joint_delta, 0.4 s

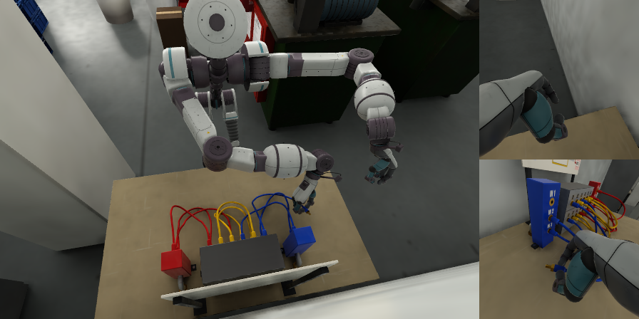R joints 112 -14 -95 71 -130 110 -22, 741 297 61, 34 13 -93, 34 -94 -1, 1, tips 23 41 133, 27 70 135, 9 54 79. L joints 148 80 -113 103 -108 77 -51, 734 573 220, 48 -37 -80, 0 -91 42, 16, tips 24 -33 133, 25 -84 135, 9 -54 93. Torso joints 391. Base. Camera 1073 -98 1069, -54 13 -83, 19 98 3

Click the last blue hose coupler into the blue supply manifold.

R596478516468633542551499t503520491i504482490m500502499 L502500501500500502500501t500500500i500500500m500500500 T499 B500500500
